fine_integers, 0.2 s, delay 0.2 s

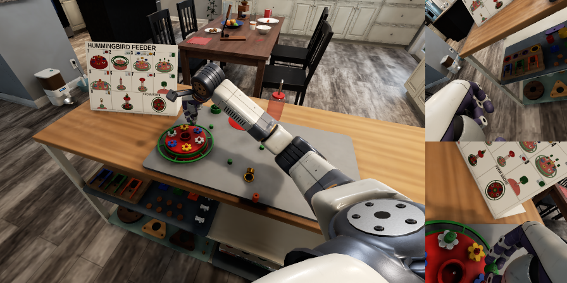R 650 -297 102, 0 -1 -100, 100 -6 0, 8, tips 14 34 124, 25 56 126, 6 59 125, -10 43 56, -22 42 51. L 450 340 76, 8 -4 -100, -90 42 -9, 23, tips 17 -20 106, 16 -73 108, 6 -44 74, -10 -40 66, -21 -39 59. Base. Head -33 44. Camera 120 -45 546, 61 -39 -69, -54 -84 0
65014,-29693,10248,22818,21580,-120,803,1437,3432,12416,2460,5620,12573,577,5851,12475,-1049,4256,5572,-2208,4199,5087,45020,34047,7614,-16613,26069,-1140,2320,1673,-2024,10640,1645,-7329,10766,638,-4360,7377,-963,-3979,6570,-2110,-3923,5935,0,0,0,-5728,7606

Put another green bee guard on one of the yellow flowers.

67845,-27738,9128,22664,21683,64,0,1636,4653,12026,2271,4883,12304,568,5409,12277,-1070,4262,5566,-2164,4197,5078,44984,34060,7601,-16614,26071,-1165,2328,1695,-2016,10645,1640,-7316,10760,639,-4361,7388,-965,-3978,6575,-2095,-3936,5915,1,3,2,-5723,7606
